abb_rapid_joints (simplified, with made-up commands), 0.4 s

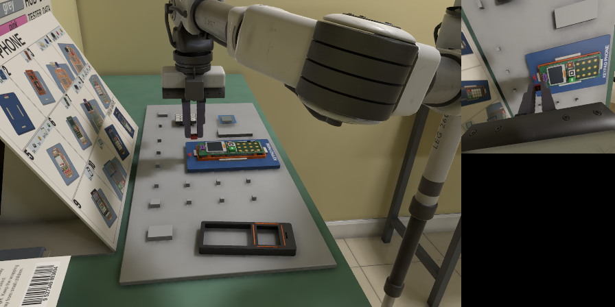R joints -38 102 85 111 77 90 16, 674 -146 73, 1 0 -100, -100 0 -1, 12. Torso joints 527. Camera 702 520 381, -13 -87 -47, -99 14 3
MoveAbsJ [-38.2,102.2,84.9,111.2,77.3,90.1,16.3], v10, fine, tool0;
g_MoveTo 12.2;
Set_torso [527.1];

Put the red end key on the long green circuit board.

MoveAbsJ [-38.0,101.8,84.2,122.1,76.9,88.6,5.4], v200, fine, tool0;
g_MoveTo 9.4;
